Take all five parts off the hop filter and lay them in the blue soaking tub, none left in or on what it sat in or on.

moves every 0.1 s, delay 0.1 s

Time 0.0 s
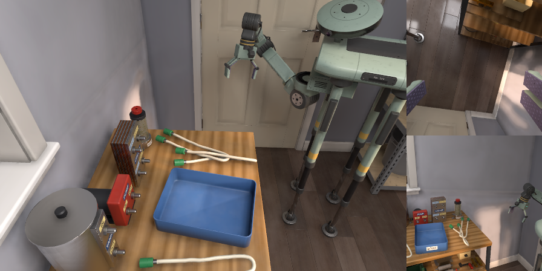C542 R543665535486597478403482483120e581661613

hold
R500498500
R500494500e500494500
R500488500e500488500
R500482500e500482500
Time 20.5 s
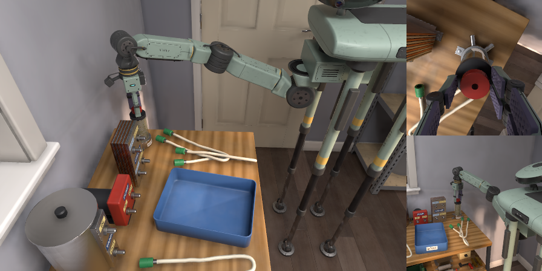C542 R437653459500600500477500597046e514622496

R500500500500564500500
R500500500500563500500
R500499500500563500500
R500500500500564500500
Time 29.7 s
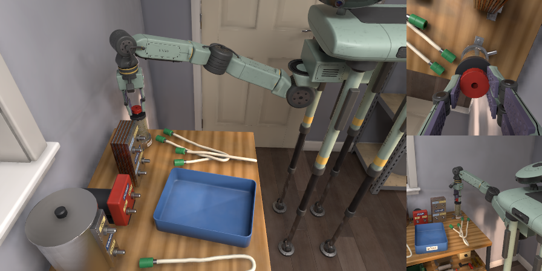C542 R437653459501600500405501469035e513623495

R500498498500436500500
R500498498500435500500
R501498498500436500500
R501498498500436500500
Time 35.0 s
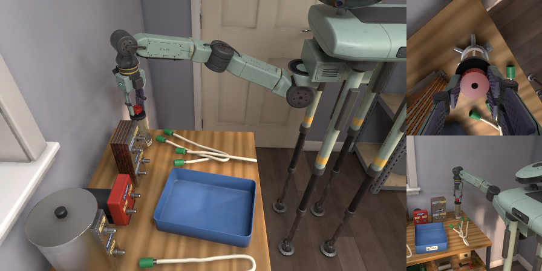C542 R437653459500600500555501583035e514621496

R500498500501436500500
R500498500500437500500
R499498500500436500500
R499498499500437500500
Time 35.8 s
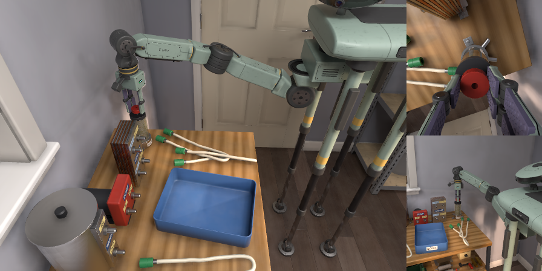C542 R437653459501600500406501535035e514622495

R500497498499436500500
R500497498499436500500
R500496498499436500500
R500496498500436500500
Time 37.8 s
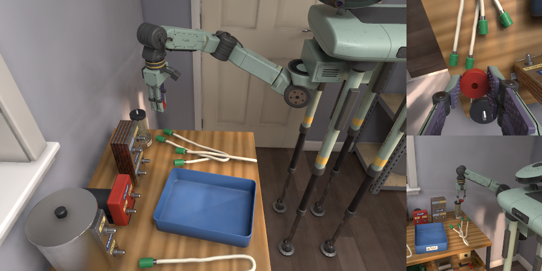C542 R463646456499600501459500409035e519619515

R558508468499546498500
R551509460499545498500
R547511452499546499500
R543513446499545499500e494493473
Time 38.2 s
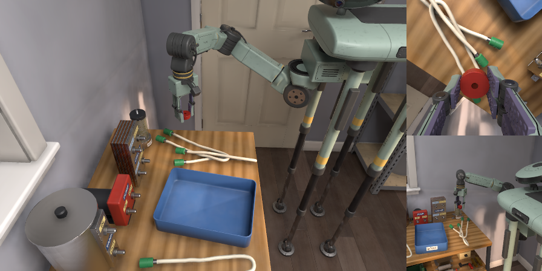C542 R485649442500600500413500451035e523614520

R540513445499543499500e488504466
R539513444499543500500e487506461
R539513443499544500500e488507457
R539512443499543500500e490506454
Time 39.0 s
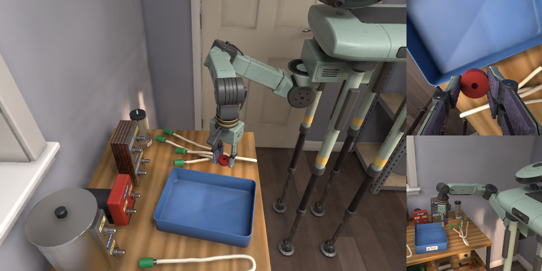C542 R517660395500600500424500565035e516616487

R524536465499545500500e497518466
R516544476499544501500e495521478
R508550488499531500500
R503550496
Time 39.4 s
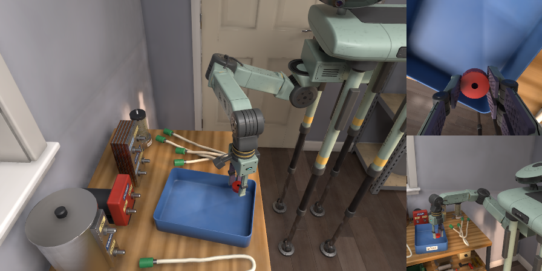C542 R526676382499600500475500597035e515622472

R500540501
R499527501500500500513
R499513501
R500505500
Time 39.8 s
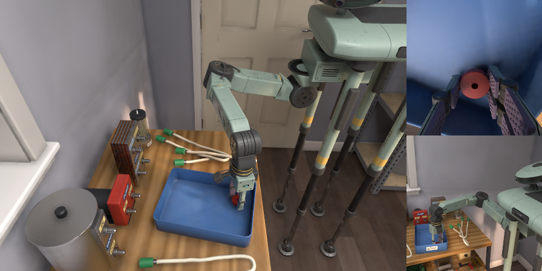C542 R526691382500600500481500598037e513629471

hold
hold
hold
R500483500
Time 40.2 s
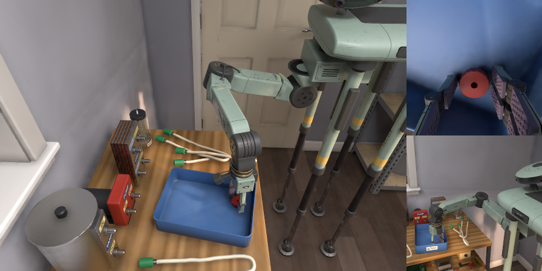C542 R526691382500600500481500598048e513629471

R500465500
R499449500499500503500
R498443503499500505530
R490444514499500507500e505482512
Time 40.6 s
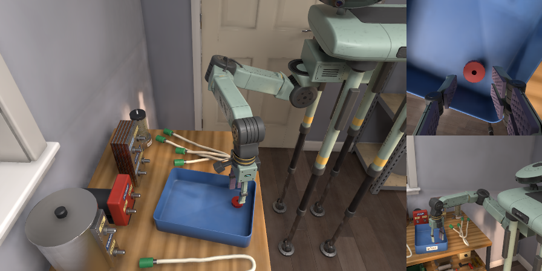C542 R526676382497600499481500598048e515623472

R481453527499501507500e500490524
R471468540499501507500e497494539
R466478549499500507500e498494550
R464486553499500507500
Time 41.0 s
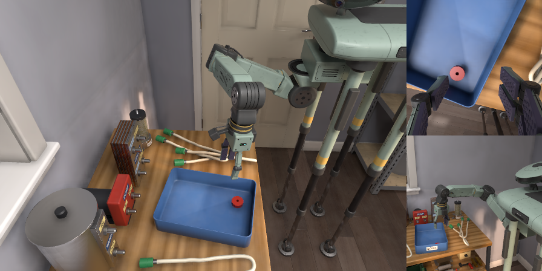C542 R518658394487599497481500598075e516617481

R464489552499500507500
R463490553499501507500
R464489553500501506500
R463489553500500506500
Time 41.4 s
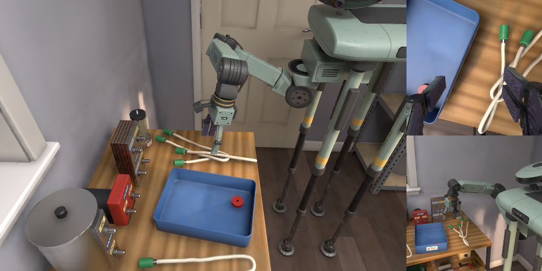C542 R503653416478597495482501598078e517616504

R464489552499500507500e511508547
R464490552499500507500e512510545
R462490552499501507500e514510543
R458491549499501507500e514509536
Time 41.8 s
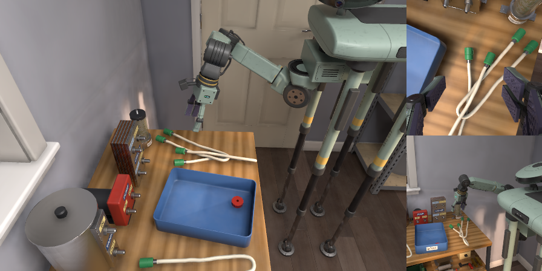C542 R489649438469595493481501598078e522619524

R455493542499501507500e511511528
R448496535499500508500
R443499527499500508500
R439502518499501508500
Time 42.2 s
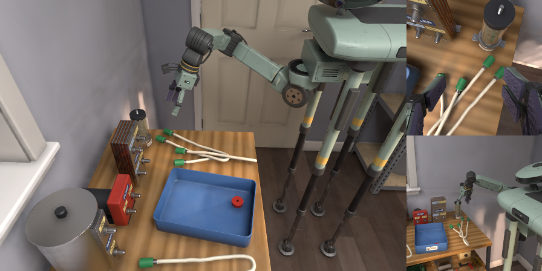C542 R469646455459591492482501598078e527624536

R438505511499501507500
R443516504499500506500
R455525500499500505500
R469527497
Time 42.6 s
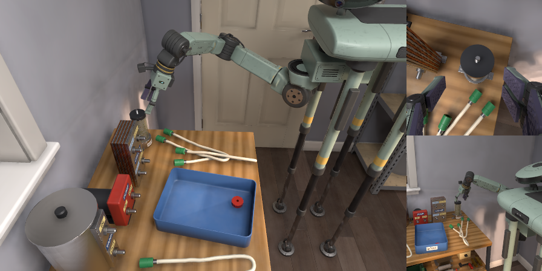C542 R446650460452587491482501598078e524628535

R482521496
R492513497
hold
hold
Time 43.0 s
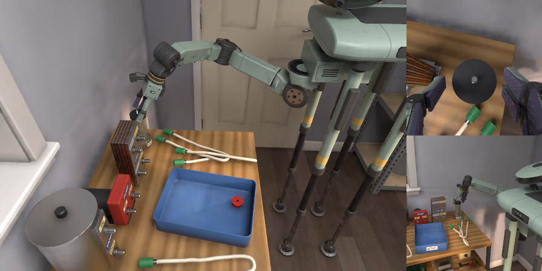C542 R439658459451586491482500598078e522633533

R501500499
hold
hold
R500500499500500500472
hold
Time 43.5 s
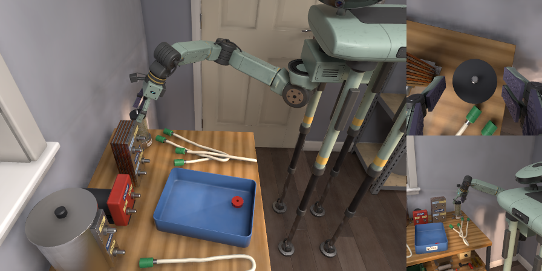C542 R439658459450586491482500598078e522633533

hold
hold
hold
hold
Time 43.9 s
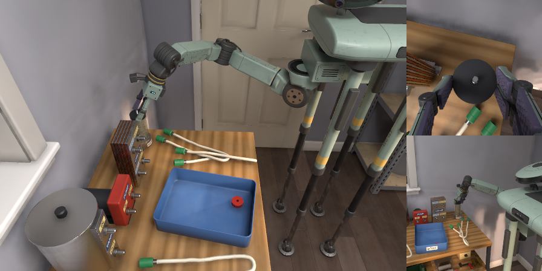C542 R439658459450586491483500598058e522633533

hold
R500500500500500500492
R500495500
R500487499
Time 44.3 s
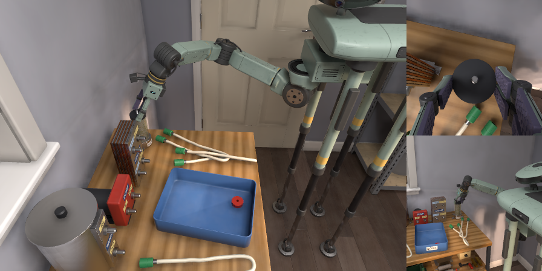C542 R439658459450586491483500598057e522632533

R500477499
R500472500
R500476500500500500500
R500487500
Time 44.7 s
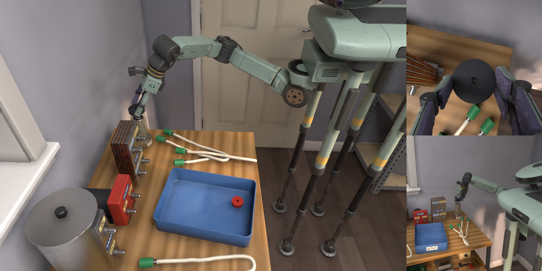C542 R439650459450586491483500598057e522628531

hold
hold
hold
hold
R517499499e502502506
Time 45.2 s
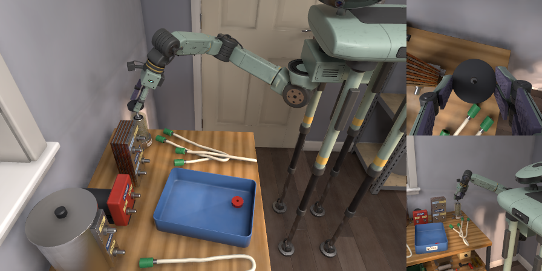C542 R439647459450586491483500598057e522627530

R534498498
R550498497500502499500
R560500496501504498500
R564503489501506497500
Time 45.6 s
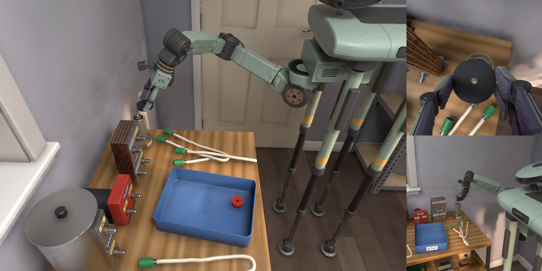C542 R451646458450586492484500599057e525627535

R562505483501507497500
R557506473500507497500
R553508464500506497500
R545510455500506497500e486486464
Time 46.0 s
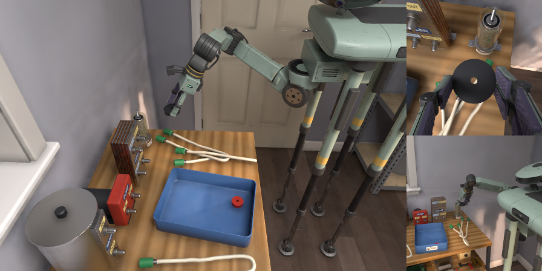C542 R475648451452587496492500600057e528622536

R538512449500506498500
R532513444500506498500
R529512444500506498500
R528512443500506498500
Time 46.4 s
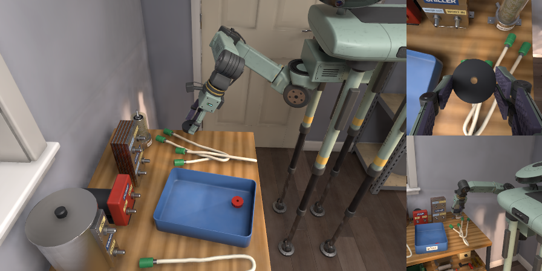C542 R491653431454589501501500600057e522615519

R527513442499505498500
R526512442499505499500e495499437
R527514442499505499500
R526519445499505499500
